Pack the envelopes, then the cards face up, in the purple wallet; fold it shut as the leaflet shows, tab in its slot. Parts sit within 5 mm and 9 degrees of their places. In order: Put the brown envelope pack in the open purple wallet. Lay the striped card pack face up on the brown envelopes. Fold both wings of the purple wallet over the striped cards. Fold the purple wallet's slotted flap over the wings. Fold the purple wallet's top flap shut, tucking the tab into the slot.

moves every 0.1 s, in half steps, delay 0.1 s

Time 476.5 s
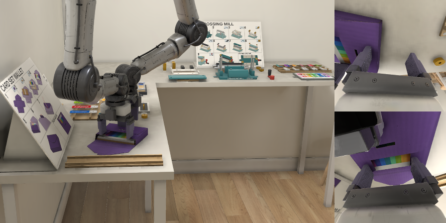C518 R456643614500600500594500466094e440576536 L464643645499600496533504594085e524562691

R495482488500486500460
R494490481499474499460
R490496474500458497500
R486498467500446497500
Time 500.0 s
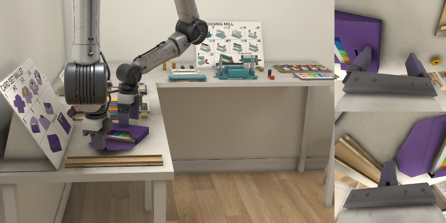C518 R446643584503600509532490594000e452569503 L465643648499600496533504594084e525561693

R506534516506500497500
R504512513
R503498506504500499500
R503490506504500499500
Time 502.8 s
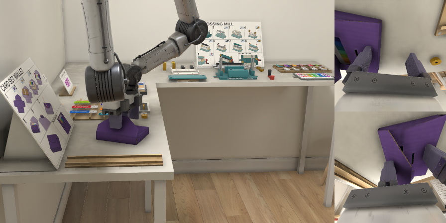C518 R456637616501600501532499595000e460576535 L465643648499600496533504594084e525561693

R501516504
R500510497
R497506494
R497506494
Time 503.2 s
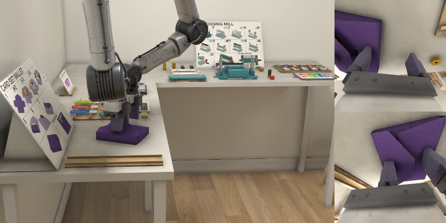C518 R457640617500600500532500595000e460576537 L465643648499600496533504594084e525561693

R499504496
hold
hold
hold
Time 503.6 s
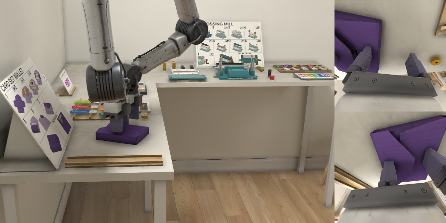C518 R457641617500600500532500595000e460576537 L465643648499600496533504594084e525561693

hold
R499502496
hold
hold
hold
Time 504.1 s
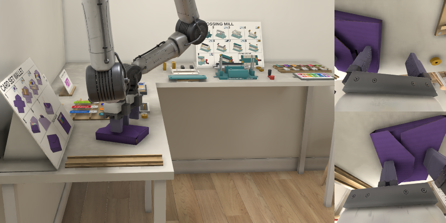C518 R457641616500600500532500595000e459576536 L465643648499600496533504594084e525561693

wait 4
R500500500
R501500501
hold
hold
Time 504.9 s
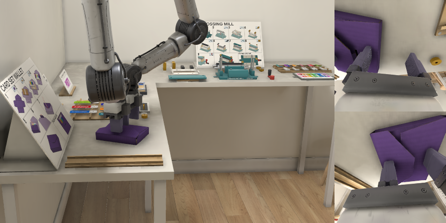C518 R457641617500600500532500595000e460576536 L465643648499600496533504594084e525561693

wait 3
R499502499
R499504499
R499506499
R500506500
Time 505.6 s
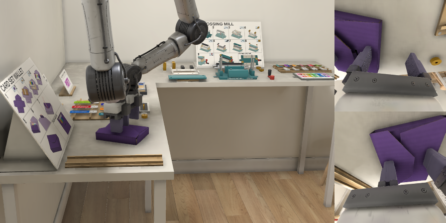C518 R457641617500600500532500595000e459576537 L465643648499600496533504594084e525561693

R500506500
R500506500
R499506499
hold
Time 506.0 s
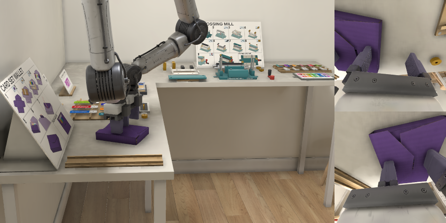C518 R457642617500600500532500595000e459576537 L465643648499600496533504594084e525561693

hold
hold
R500492497500500500540 L503496503504500499509
R499480496500500500540 L503482503
R502460496500500500540 L504462504
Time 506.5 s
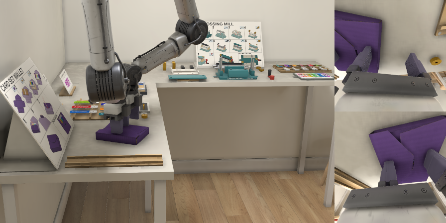C518 R457641617500600500532500595000e459576537 L465643648499600497533503594085e525561693

R502448493500500500540 L507448507
R503440489500500500540 L511440515503500497500
R505440485500500500540 L515438519
R505446482500500500540 L516444521
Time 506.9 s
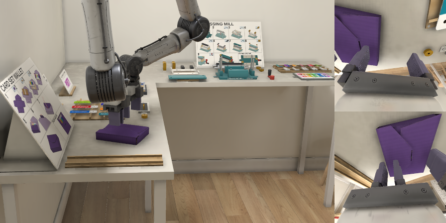C518 R457631615500600501532499595023e460576533 L467633649500600499533501594093e527558697

R505456485500500500540 L516456518
R502476490499500501540 L509476510
R499492496497500500540
R499500499499500499536 L500500500501500501500
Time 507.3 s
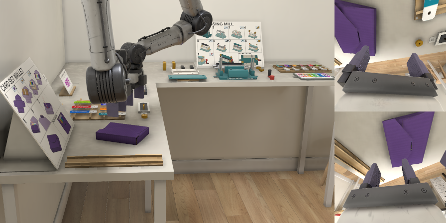C518 R458622612500600501532499595059e461575530 L469624653500600499533501594093e530553703

hold
hold
hold
hold
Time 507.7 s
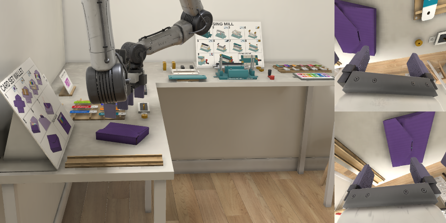C518 R458622612500600500532500595094e461575530 L470624653500600500533500594093e530553702

hold
hold
hold
R500500503
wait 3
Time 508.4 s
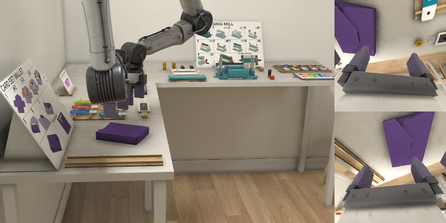C518 R458622612500600500532500595094e461575530 L469624653500600500533500594093e530553702

hold
hold
hold
hold
